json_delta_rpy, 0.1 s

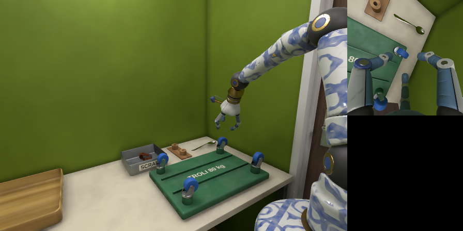R 544 -273 197, 40 -23 -89, -29 -95 11, 62, tips 0 -39 147, 33 19 147, -34 19 147. Base. Camera 63 504 486, 72 -65 -25, -68 -73 -4

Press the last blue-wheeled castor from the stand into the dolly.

{"arm": {"position": {"x": -1.3, "y": 0.5, "z": 17.3}, "grip": 0.44}}
